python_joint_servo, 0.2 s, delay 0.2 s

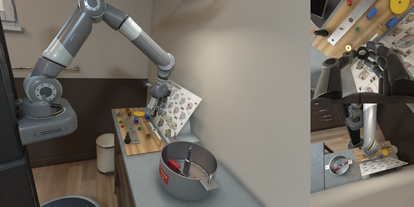R joints -4 28 -26 103 5 70 -79, 564 -104 149, -4 18 -98, 90 43 4, 31, tips 0 -26 176, 30 19 176, 0 28 179, -30 18 177. Torso joints 778. Camera 24 -788 525, 58 73 -36, 80 -59 9
arm.servo_j([-0.075, 0.491, -0.457, 1.790, 0.082, 1.229, -1.376])
arm.gripper.move(0.031)
arm.move_thumb(0.000, -0.026, 0.176)
arm.move_index(0.030, 0.019, 0.176)
arm.move_middle(0.000, 0.028, 0.179)
arm.move_ring(-0.030, 0.018, 0.177)
torso.move(0.778)

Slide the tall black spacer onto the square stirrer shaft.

arm.servo_j([0.118, 0.499, -0.481, 1.713, 0.011, 1.345, -1.563])
arm.gripper.move(0.016)
arm.move_thumb(0.000, -0.020, 0.174)
arm.move_middle(0.000, 0.017, 0.176)
